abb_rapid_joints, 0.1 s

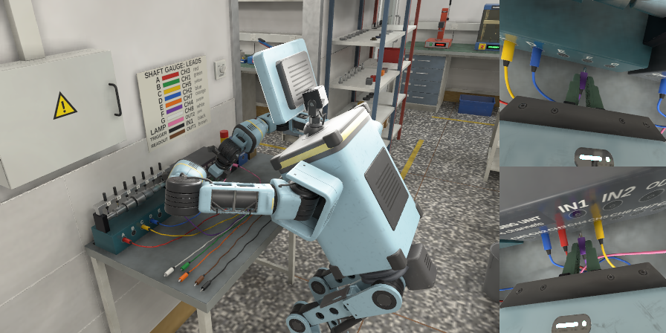R joints 130 13 -103 94 -114 75 -93, 594 -8 52, 49 -1 -87, -1 -100 0, 12. L joints 139 46 -115 109 -113 62 -109, 599 228 51, 50 0 -87, -1 -100 -1, 12. Torso joints 323. Base. Camera -297 1140 829, 47 -77 -44, -86 -51 -3
T_ROB_R: MoveAbsJ [129.6,12.9,-102.6,93.6,-113.8,75.5,-93.0], vmax, fine, tool0;
T_ROB_R: g_MoveTo 12.2;
T_ROB_L: MoveAbsJ [138.6,45.5,-114.9,109.3,-112.9,61.6,-108.8], vmax, fine, tool0;
T_ROB_L: g_MoveTo 12.2;
Set_torso [323.4];
Set_base [0.0,0.0,0.0];

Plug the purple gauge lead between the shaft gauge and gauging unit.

T_ROB_R: MoveAbsJ [129.3,12.7,-102.6,92.0,-113.7,74.9,-94.2], vmax, fine, tool0;
T_ROB_R: g_MoveTo 0.2;
T_ROB_L: MoveAbsJ [138.2,44.7,-114.6,107.6,-112.5,61.2,-109.7], vmax, fine, tool0;
T_ROB_L: g_MoveTo 0.2;
